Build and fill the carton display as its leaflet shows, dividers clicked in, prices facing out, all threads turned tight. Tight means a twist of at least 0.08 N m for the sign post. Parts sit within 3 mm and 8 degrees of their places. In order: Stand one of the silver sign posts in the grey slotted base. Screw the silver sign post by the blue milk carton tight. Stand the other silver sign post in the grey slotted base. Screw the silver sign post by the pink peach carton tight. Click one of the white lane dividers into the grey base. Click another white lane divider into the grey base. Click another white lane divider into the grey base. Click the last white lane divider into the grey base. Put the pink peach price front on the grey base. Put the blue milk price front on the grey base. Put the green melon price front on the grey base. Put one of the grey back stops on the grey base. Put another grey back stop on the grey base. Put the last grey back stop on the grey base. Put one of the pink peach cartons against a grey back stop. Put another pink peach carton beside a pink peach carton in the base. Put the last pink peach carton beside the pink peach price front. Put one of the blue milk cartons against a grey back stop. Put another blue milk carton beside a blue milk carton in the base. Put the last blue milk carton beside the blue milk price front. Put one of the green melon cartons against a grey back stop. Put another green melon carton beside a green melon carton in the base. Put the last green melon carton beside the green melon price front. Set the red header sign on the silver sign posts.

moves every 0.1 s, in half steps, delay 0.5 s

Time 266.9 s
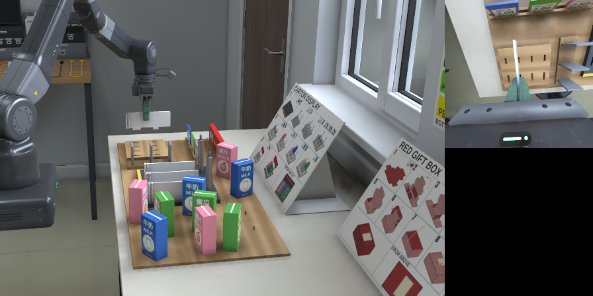C521 R442663744500600500520500402003e396542689

R538542392
R531560412
R519564444
R508556473
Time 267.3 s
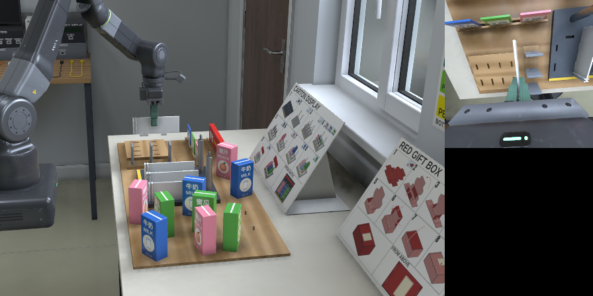C521 R452662717499600500520500402003e402536676

R501534493
hold
hold
hold
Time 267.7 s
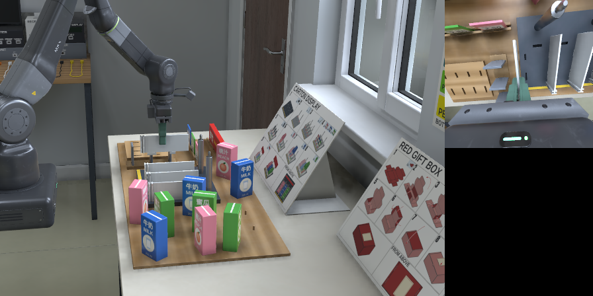C521 R459672696499600500520500402003e411539673

hold
R501500497
R501504497
R499508498
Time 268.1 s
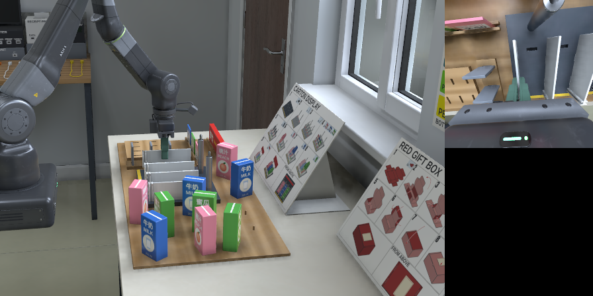C521 R460678694500600500520500402003e414542674

R497508499
R496506497
R498502497
hold
hold
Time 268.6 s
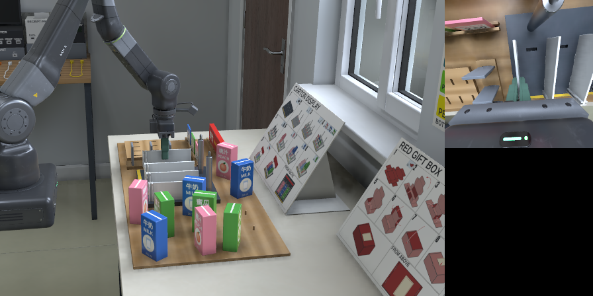C521 R460679694500600500520500402003e415542675

R499504498
R499510498
R499514498
R499514498
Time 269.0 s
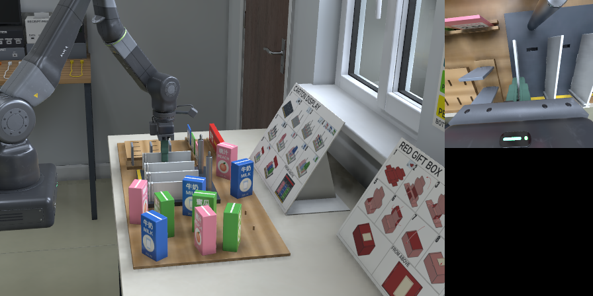C521 R460680694500600500520500402003e415543675

R499516498
R499512498
R499504498
R499496498
